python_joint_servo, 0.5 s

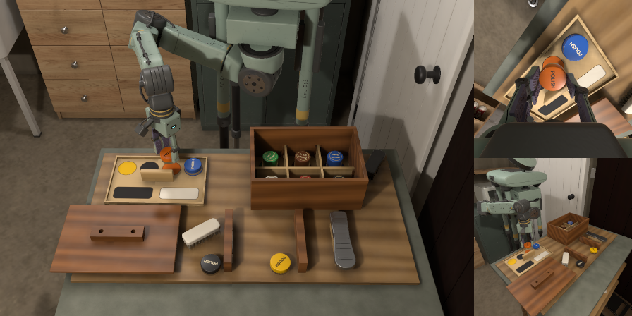R joints 102 104 -69 124 113 -100 -116, 517 -219 90, 0 0 -100, 61 79 0, 47. Torso joints 566. Base. Camera 1466 131 1097, -68 -11 -72, -15 99 -1
arm.servo_j([1.778, 1.809, -1.196, 2.157, 1.981, -1.738, -2.027])
arm.gripper.move(0.047)
torso.move(0.566)
base.move(0.000, 0.000, 0.000)

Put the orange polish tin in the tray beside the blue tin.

arm.servo_j([1.785, 1.767, -1.285, 2.213, 1.901, -1.677, -2.012])
arm.gripper.move(0.038)
